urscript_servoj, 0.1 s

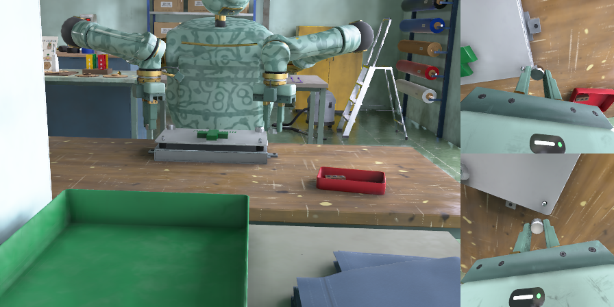R joints 122 39 -106 107 -108 99 -89, 506 -172 103, -1 -1 -100, 83 56 -1, 26. L joints 124 40 -108 109 131 -97 72, 504 177 103, 1 1 -100, 38 93 1, 26. Torso joints 202. Base. Camera 1954 113 377, -97 -4 -24, -4 100 2
servoj([2.1298, 0.6830, -1.8529, 1.8673, -1.8935, 1.7233, -1.5565]) # right
rq_move(195) # right
servoj([2.1570, 0.7027, -1.8832, 1.8938, 2.2840, -1.6869, 1.2597]) # left
rq_move(195) # left
set_torso([0.202])
set_base([0.000, 0.000, 0.0000])

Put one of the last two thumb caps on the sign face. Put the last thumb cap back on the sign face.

servoj([2.1188, 0.6039, -1.8503, 1.8413, -1.8725, 1.6909, -1.7663]) # right
rq_move(255) # right
servoj([2.1877, 0.6055, -1.9335, 1.8664, 2.2888, -1.6081, 1.5687]) # left
rq_move(255) # left
set_base([0.000, 0.000, -0.0002])
